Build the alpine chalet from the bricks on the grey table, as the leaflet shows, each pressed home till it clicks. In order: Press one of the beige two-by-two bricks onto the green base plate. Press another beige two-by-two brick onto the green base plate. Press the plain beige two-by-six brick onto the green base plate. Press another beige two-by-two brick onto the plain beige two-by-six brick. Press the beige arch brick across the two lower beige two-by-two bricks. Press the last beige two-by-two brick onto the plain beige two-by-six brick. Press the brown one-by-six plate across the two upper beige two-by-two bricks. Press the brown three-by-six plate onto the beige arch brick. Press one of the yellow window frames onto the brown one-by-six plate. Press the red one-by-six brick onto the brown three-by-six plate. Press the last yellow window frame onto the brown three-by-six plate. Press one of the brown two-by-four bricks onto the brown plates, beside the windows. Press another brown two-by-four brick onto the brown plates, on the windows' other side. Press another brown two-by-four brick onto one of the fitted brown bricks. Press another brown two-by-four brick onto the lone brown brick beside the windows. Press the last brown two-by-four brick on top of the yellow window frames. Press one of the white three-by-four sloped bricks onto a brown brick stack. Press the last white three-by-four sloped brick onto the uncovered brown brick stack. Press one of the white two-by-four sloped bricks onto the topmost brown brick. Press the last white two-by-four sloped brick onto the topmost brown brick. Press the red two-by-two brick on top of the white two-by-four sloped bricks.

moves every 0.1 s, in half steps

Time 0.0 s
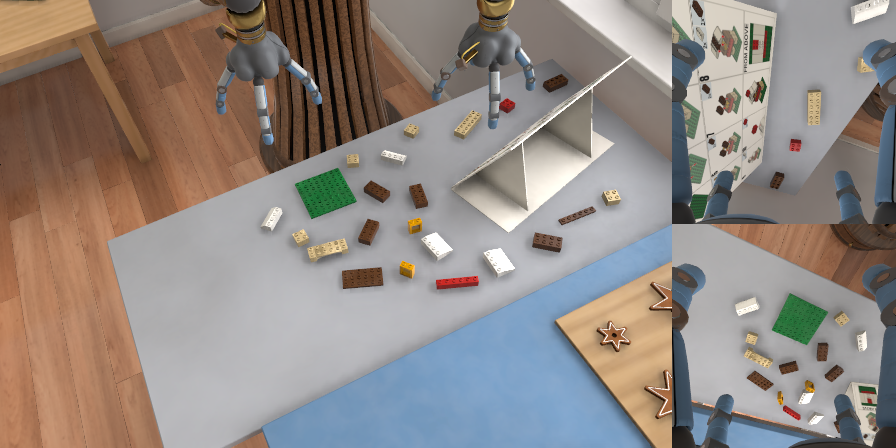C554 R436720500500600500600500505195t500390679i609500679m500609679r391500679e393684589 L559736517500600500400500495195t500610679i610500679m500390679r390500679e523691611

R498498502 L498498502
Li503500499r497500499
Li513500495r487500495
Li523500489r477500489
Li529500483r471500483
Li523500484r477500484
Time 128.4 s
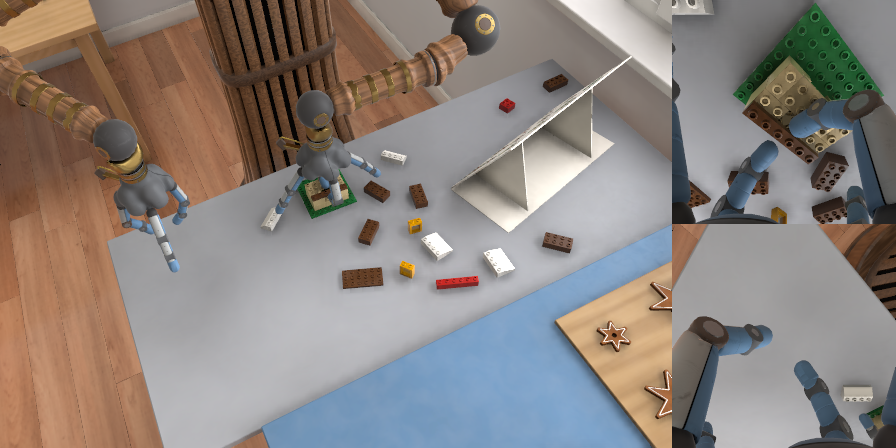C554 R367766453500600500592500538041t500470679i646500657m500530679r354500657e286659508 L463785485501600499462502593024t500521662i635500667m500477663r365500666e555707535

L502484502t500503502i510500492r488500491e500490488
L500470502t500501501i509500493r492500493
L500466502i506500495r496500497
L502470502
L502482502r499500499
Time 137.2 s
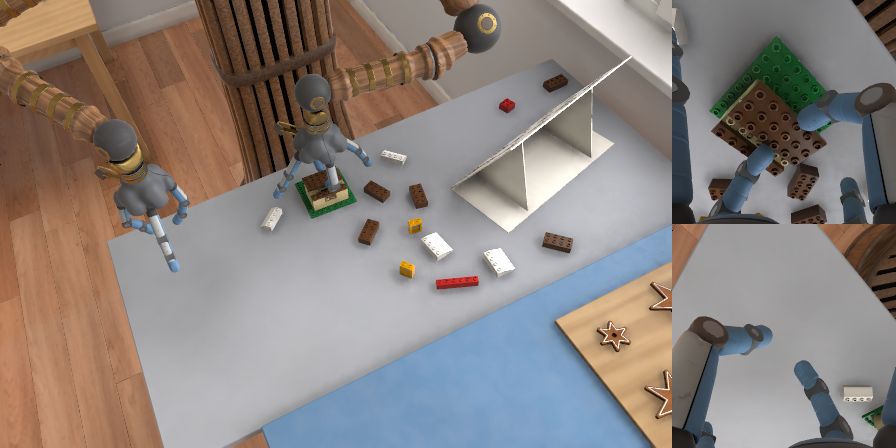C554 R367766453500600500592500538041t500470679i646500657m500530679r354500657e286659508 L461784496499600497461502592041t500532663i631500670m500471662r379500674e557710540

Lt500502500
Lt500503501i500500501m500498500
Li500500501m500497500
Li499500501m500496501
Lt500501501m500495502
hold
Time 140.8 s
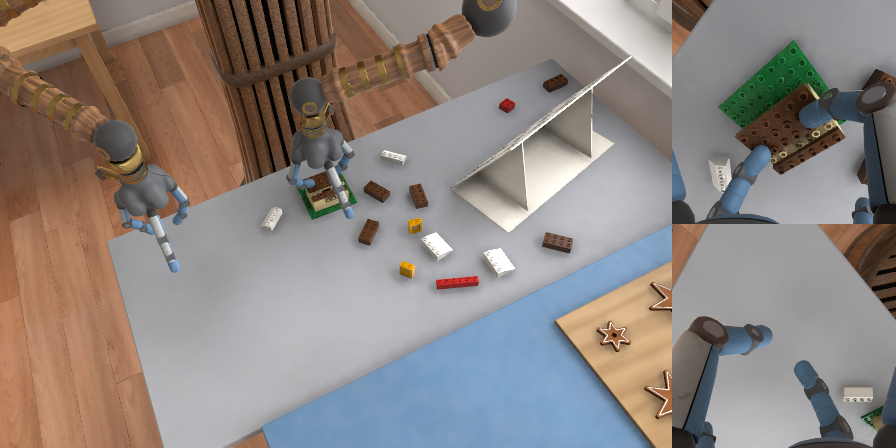C554 R367766453500600500592500538041t500470679i646500657m500530679r354500657e286659508 L460782494500600500588500547049t500534665i646500657m500466666r354500657e556680515

L500484502
L500480504t500501500
Lt500500498m500501497
hold
Lm500502497
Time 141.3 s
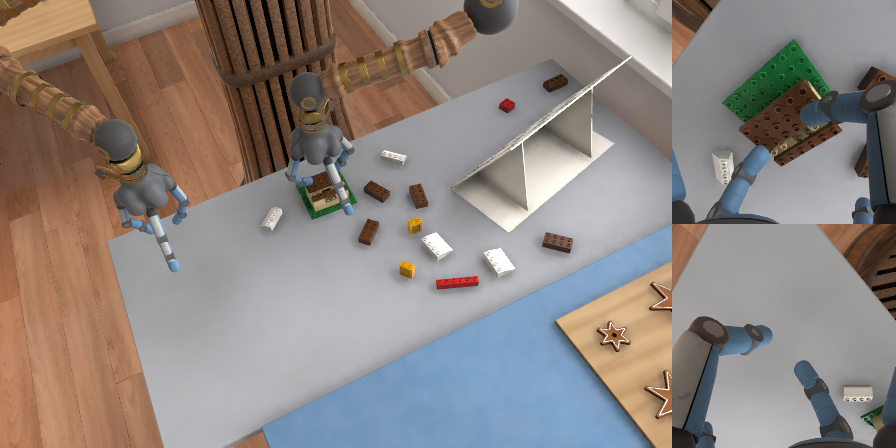C554 R367766453500600500592500538041t500470679i646500657m500530679r354500657e286659508 L459779494500600500588500547052t500535666i646500657m500464666r354500657e557678514

Lt500500499
R504500502t500498500m500502500 L502498502
R514500502 L512494508500496500500
R528500505500502500500t500499500 L524492515500492500500
R554502506 L547490525500484500500
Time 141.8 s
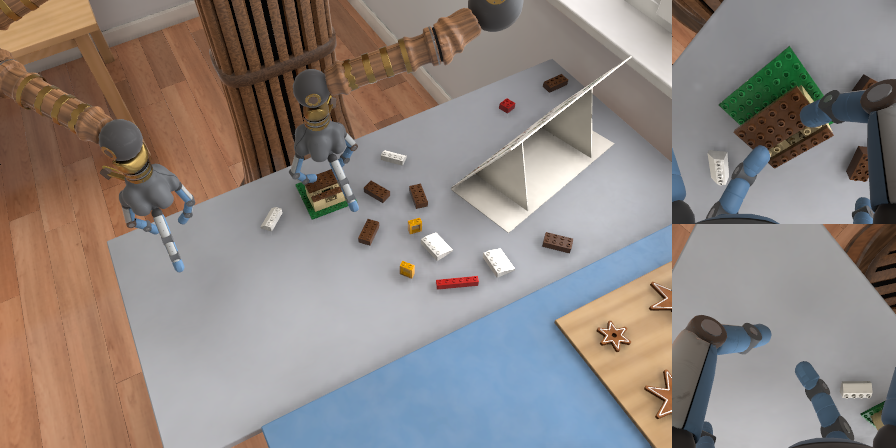C554 R371766453500600500593500537045t500468679i646500657m500532679r354500657e287660506 L463778496500600500586500551051t500535665i646500657m500464665r354500657e560678516

R580506506500502500500 L569488536500476500500
R602508507500504500500 L589486545500470500500e580490566
R614508507500504502500 L601486551500466500500e586484580
R618508507498504500500 L605486553500464500500e585482592
R618508507498506500500 L604486555500464500500e581480600
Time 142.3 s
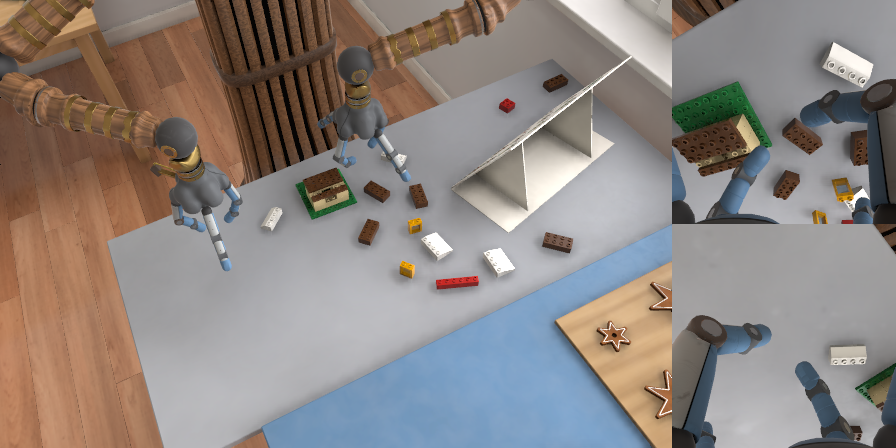C554 R400768454500600500594500534045t500468679i646500657m500532679r354500657e301673488 L488774508499600499567501574051t500535665i646500657m500464665r354500657e582675537

R616510507 L602486555500464498500e575478604
R616508507500504500500 L602484555502464498500e569474610
R618508507500504500500 L602486555502464500500e563470618
R618510509500504498500 L605486553502464500500e557464624
R618508509498504498500 L605486553502464498500e547462623
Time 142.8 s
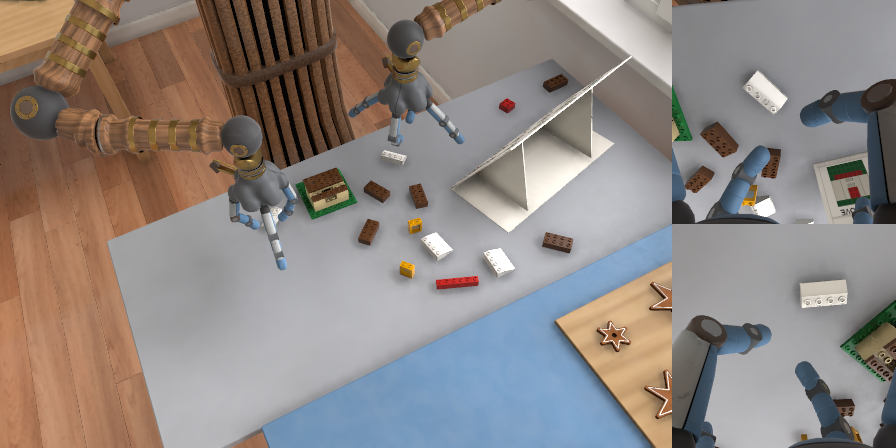C554 R432771456500600501596500529045t500468679i646500657m500532679r354500657e326688470 L517770523499600500538500593051t500535665i646500657m500464665r354500657e601668570

R616508507498504500500 L602486555500464498500e537456623
R616510507498504500500 L600486555500464500500e526456627
R616508507498504498500 L603484553500464500500e518452629
R616508507498504498500 L599486551500466500500
R616508507498506498500 L591486549502468498500
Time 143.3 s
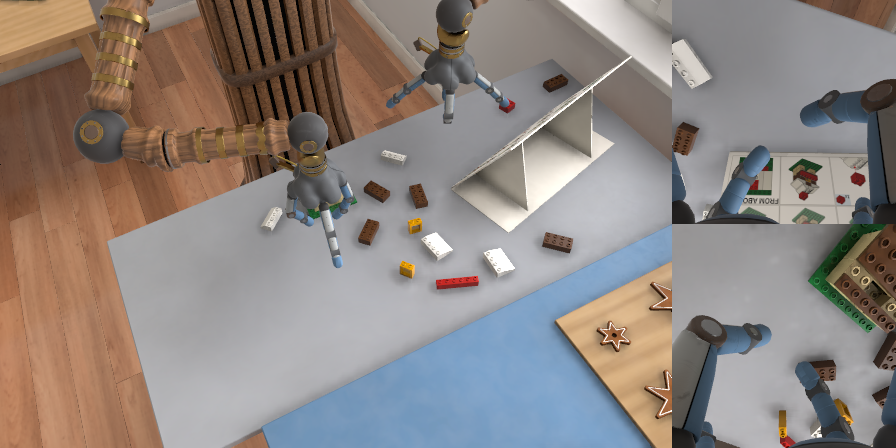C554 R464774458499600500597501525045t500468679i646500657m500532679r354500657e357697459 L544767537499600500505501600051t500535665i646500657m500464665r354500657e607655606

R616510507 L575490540502474498500
R614510505498504498500 L557492530500480500500
R612510503498504498500 L537496521500486500500
R612508503498504498500e612500495 L524498513500492498500
R610508505498504496500e608494497 L508500504500496498500
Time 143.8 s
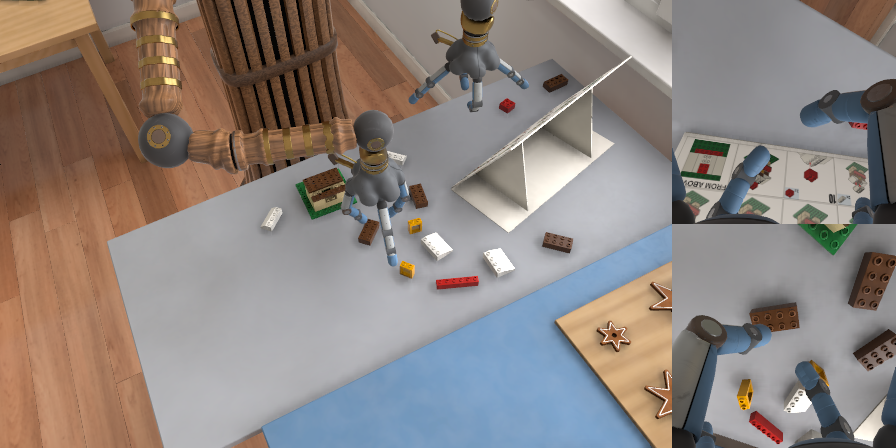C554 R496777459498600501598501521045t500468679i646500657m500532679r354500657e390700456 L557766543500600500490500599051t500535665i646500657m500464665r354500657e606649622

R602506505498504496500e602492503 L500500502
R584506504498504496500e586494508
R566506502e566494508
R542506499
R524504499
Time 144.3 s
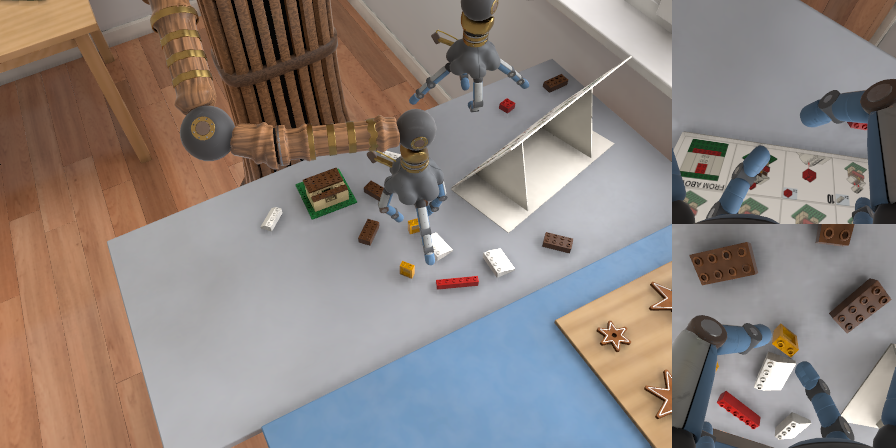C554 R515779460499600500598501519045t500468679i646500657m500532679r354500657e411699458 L557766543500600500490500599051t500535665i646500657m500464665r354500657e606649622

R508500498500502498500
R500498500
hold
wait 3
R496498500 L496498500
R494498498 L494498500
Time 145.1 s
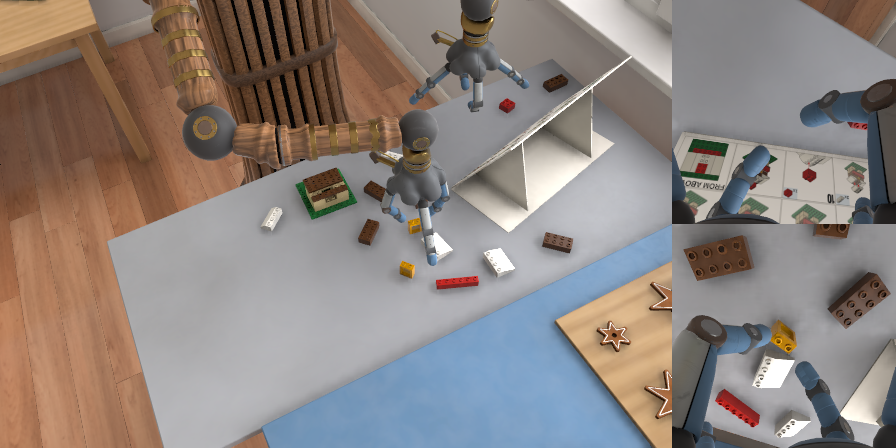C554 R516779460500600500598500518045t500468679i646500657m500532679r354500657e412699458 L557766543500600500490500599051t500535665i646500657m500464665r354500657e606649622

hold
hold
hold
R498506502498494500500
R500514502498490500500
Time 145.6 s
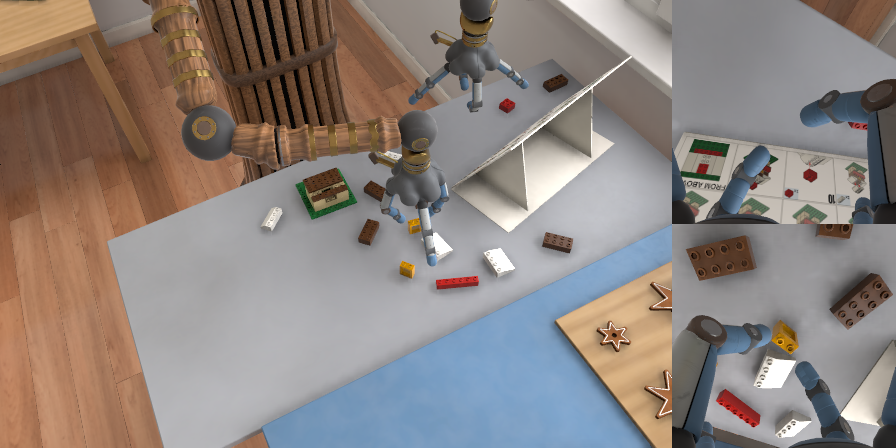C554 R516780460500600500598500520045t500468679i646500657m500532679r354500657e412699458 L556766543500600500490500599051t500535665i646500657m500464665r354500657e606649622

R500524502500490500500
R498530502500494498500
R498526500500496498500
R498516500
R498506500
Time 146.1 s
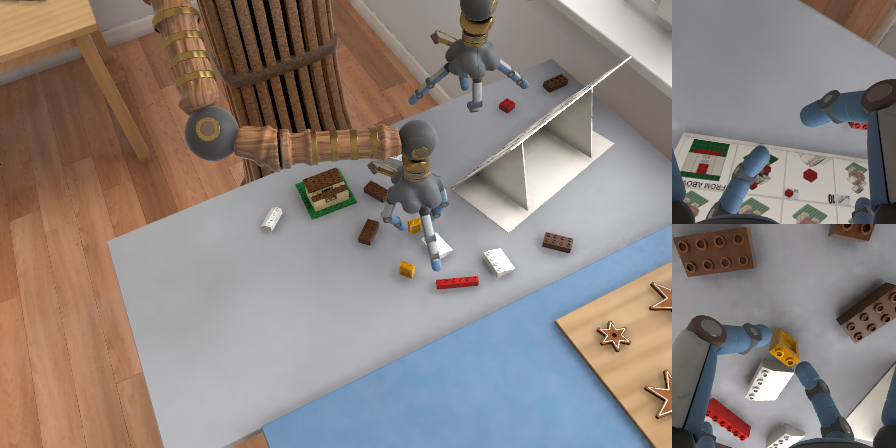C554 R516787460500600500597500525045t500468679i646500657m500532679r354500657e412701459 L556766543500600500490500599051t500535665i646500657m500464665r354500657e606649622

hold
hold
hold
Rt500504500m500495500
R498500502
Rt500504500m500495500
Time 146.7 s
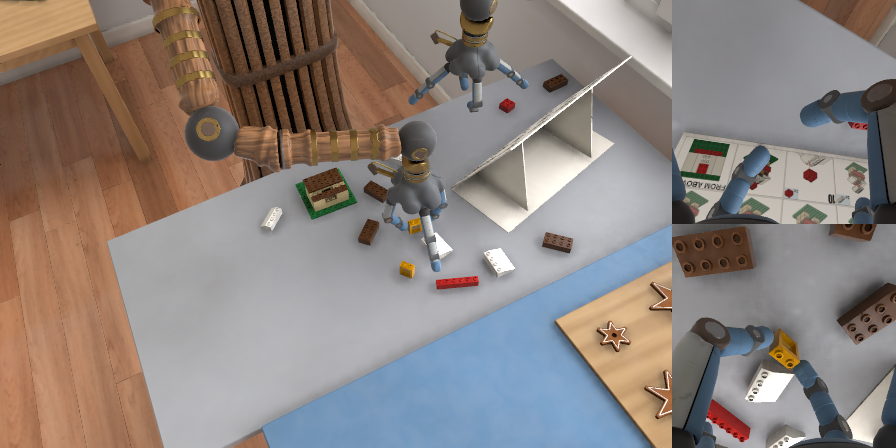C554 R516787460500600500597500525037t500472679i646500657m500528679r354500657e412701460 L556766543500600500490500599051t500535665i646500657m500464665r354500657e606649622

Rt500504500m500494500
Rt500504500m500495500
Rt500504500m500494500
Rt500505500m500494499
Rt500502499i499500501m500495498r501500501
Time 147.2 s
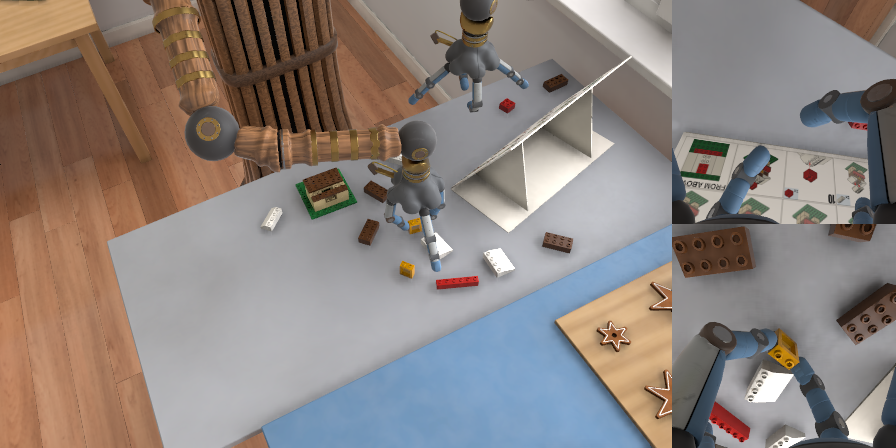C554 R516787460500600500597500525028t500476680i646500657m500524680r354500657e412701460 L556766543500600500490500599051t500535665i646500657m500464665r354500657e606649622

Rt500505496i494500505m500490494r506500505
Rt500509494i493500506m500485491r507500506
R496492502i492500506r508500506
R494482502t500510495i492500506m500487493r508500506
R486472506i492500506r508500506
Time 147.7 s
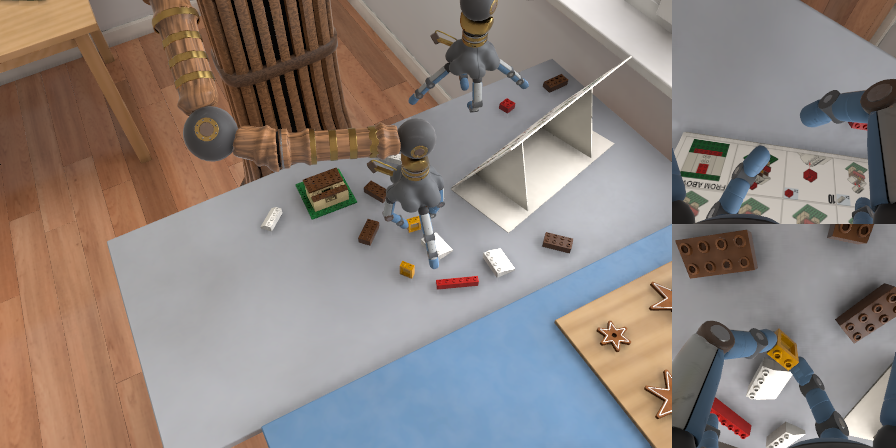C554 R515785460500600500597500525026t500476678i636500665m500522678r364500665e412701459 L557766543500600500490500599051t500535665i646500657m500464665r354500657e606649622

R470464515500498500500i492500505r508500505e476490487
R445464524500496500500i492500505r508500505e454494487
R423470536500494500500i492500505r508500505e432504492
R407474543502494502500i492500505r508500505e420510496
R403474545502494502500i491500505r509500505e416508498
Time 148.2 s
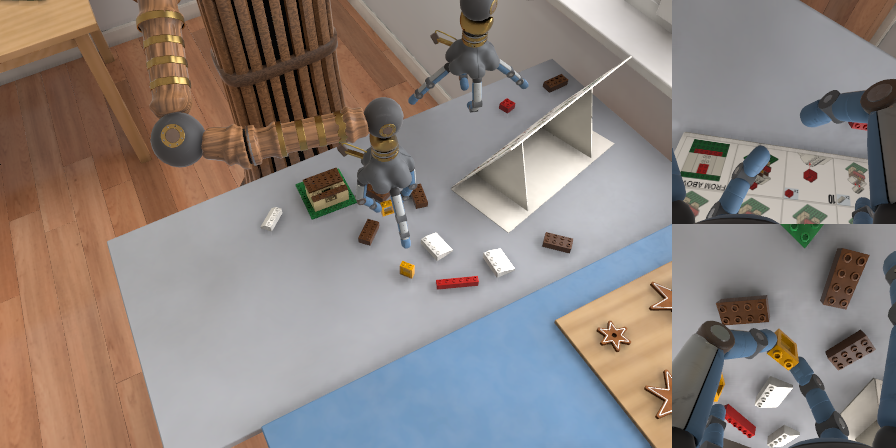C554 R497776468501600499596499529026t500476678i624500673m500522678r376500673e396701457 L556766543500600500490500599051t500535665i646500657m500464665r354500657e606649622

R401476545502492502500i492500504r508500504e416504502
R401476547502492502500e418502504
R405476545502494502500i496500502r504500502e422498506
R409478541502494502500
R419486538502494504500
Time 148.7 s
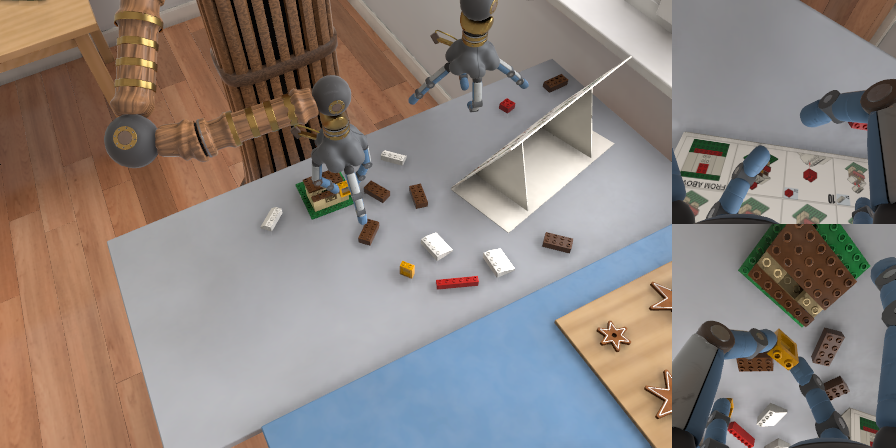C554 R472770480501600499594499535026t500476678i616500677m500522678r384500677e371701458 L556766543500600500490500599051t500535665i646500657m500464665r354500657e606649622

R435496532502494504500
R455502521502496502500
R472508511
R484508508
hold
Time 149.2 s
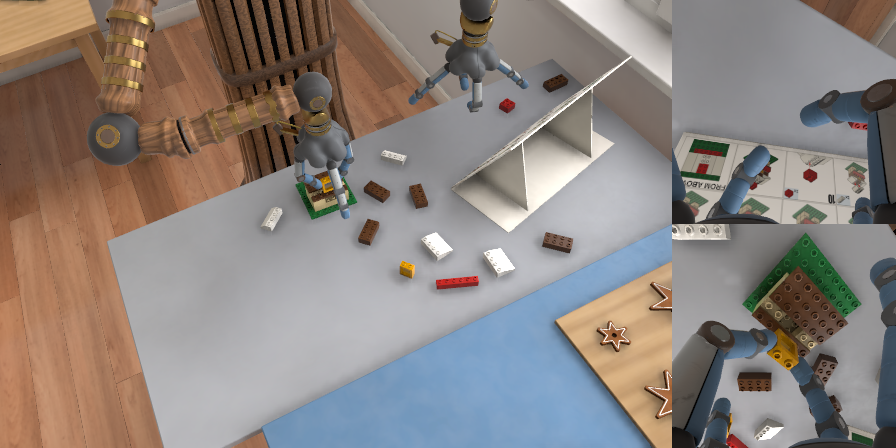C554 R464771484500600500593500538026t500476678i616500677m500522678r384500677e362701460 L556766543500600500490500599051t500535665i646500657m500464665r354500657e606649622

hold
hold
R498508500500500502500
R498514500498500504500
R498512502
R498508502
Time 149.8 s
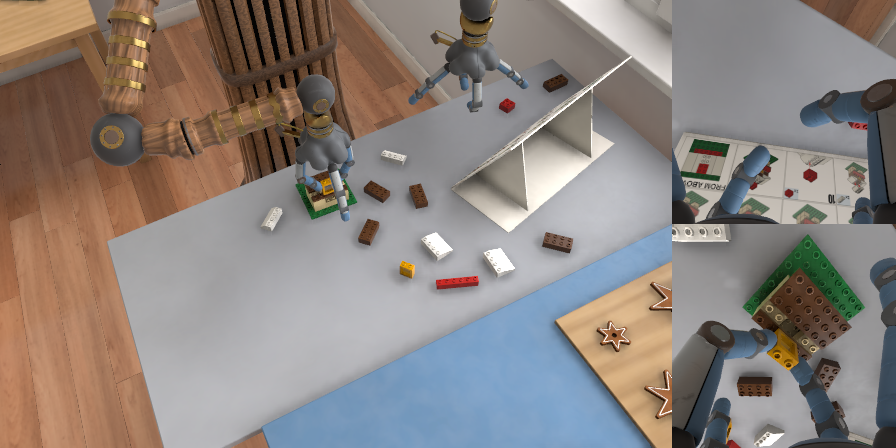C554 R464774484498600499593502537026t500476678i616500677m500522678r384500677e364701460 L556766543500600500490500599051t500535665i646500657m500464665r354500657e606649622

R498508500
R498510500
R498514500m500488495
R498516500
hold
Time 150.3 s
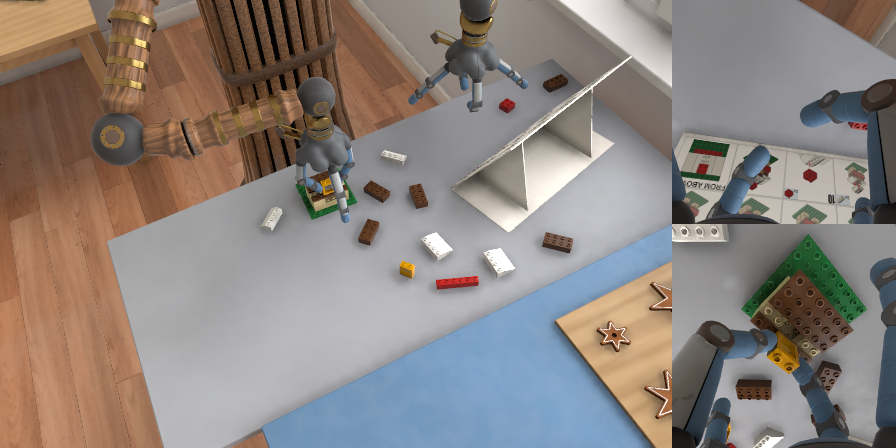C554 R464776484498600499593502538026t500476678i616500677m500522678r384500677e364702461 L556766543500600500490500599051t500535665i646500657m500464665r354500657e606649622

hold
R496498502
R496494502
R498492502m500486493
R498492500
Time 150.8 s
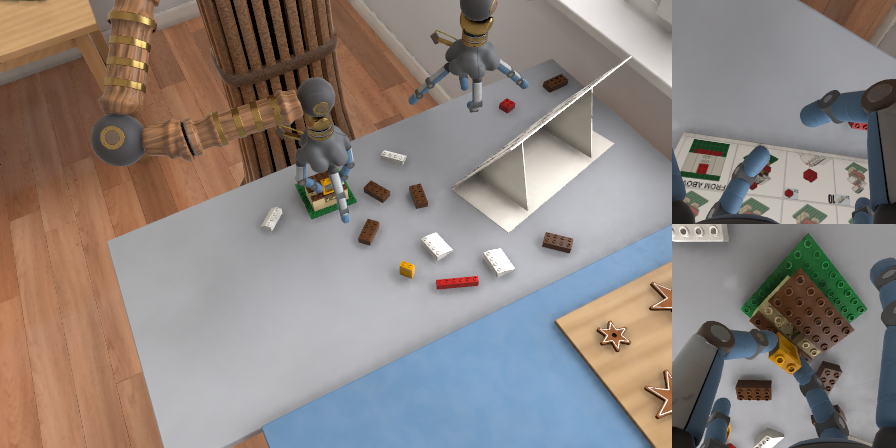C554 R464775484498600499593502537027t500477678i616500677m500523679r384500677e363702461 L556766543500600500490500599051t500535665i646500657m500464665r354500657e606649622

hold
hold
hold
R498492502
R498486502
R498484500
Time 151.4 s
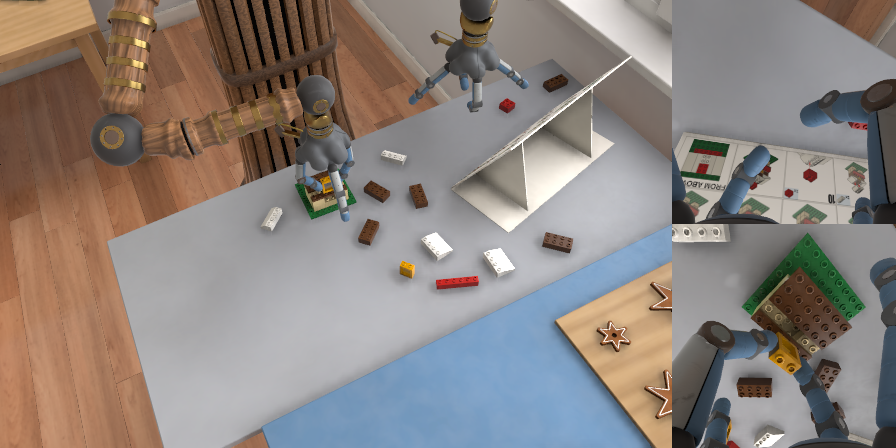C554 R464773484498600499593502537026t500477678i616500677m500523679r384500677e363701460 L556766543500600500490500599051t500535665i646500657m500464665r354500657e606649622

R498486500
R498492502
hold
hold
R494500500504502502500
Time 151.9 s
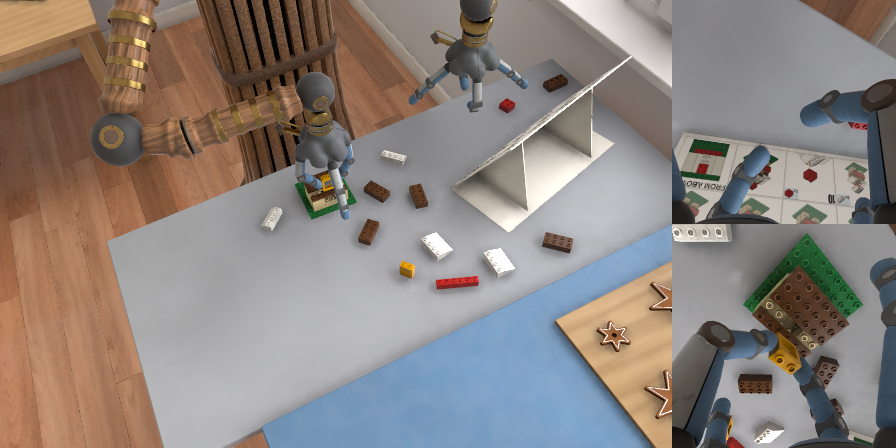C554 R464772484498600499593502537026t500477678i616500677m500523679r384500677e364701460 L556766543500600500490500599051t500535665i646500657m500464665r354500657e606649622

R492500500510504504500
R494500498510506506500
R494502500510504506500
R496502502
hold
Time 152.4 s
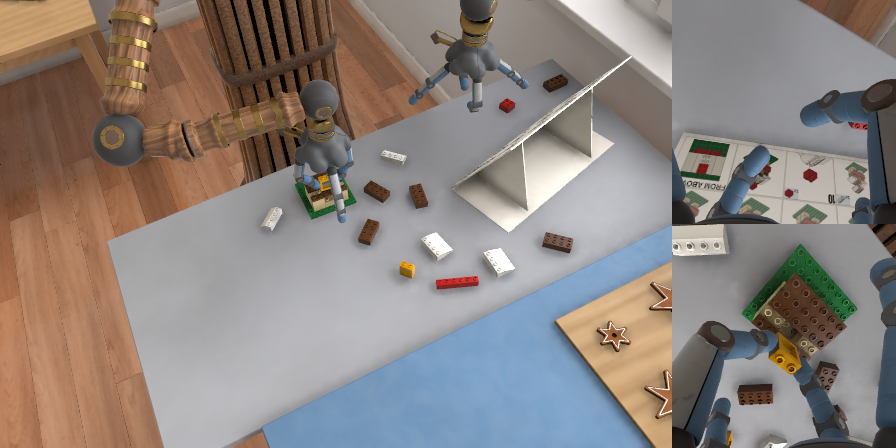C554 R462772484494600507594503535026t500477678i616500677m500523679r384500677e364702460 L557766543500600500490500599051t500535665i646500657m500464665r354500657e606649622

hold
R498508500502500500500
R498516500502500502500
R496514500502500502500t500508496m500485492
R498508500
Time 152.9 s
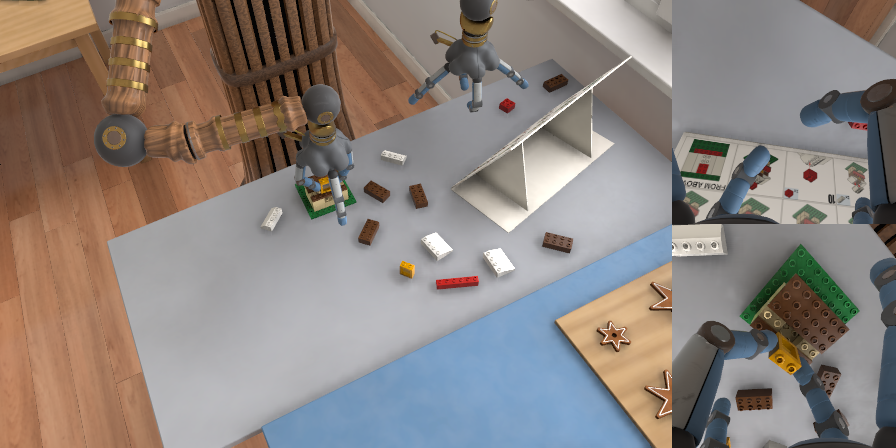C554 R462775484493599508594504535026t500477678i616500677m500523679r384500677e365702461 L556766543500600500490500599051t500535665i646500657m500464665r354500657e606649622

R498508500
R496510502
R496508502
R496510500
hold
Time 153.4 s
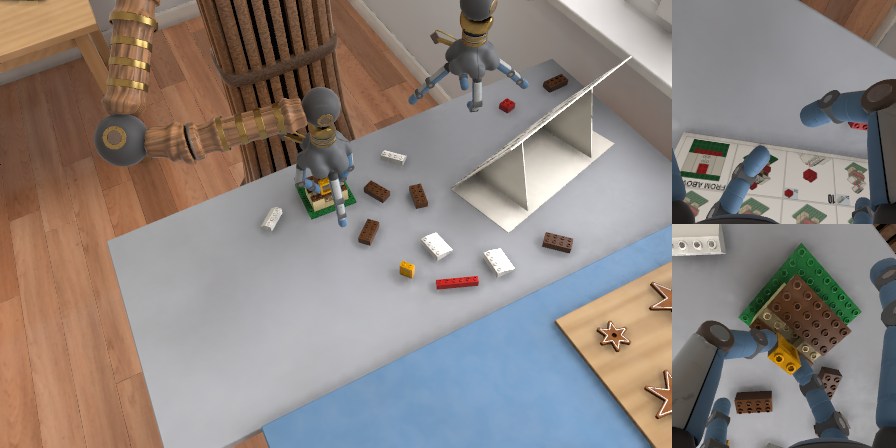C554 R462776484493599509594504535026t500476678i616500677m501521678r384500677e365703461 L556766543500600500490500599051t500535665i646500657m500464665r354500657e606649622

hold
R496502500m499488494
R496498502
R496496502
R498496500
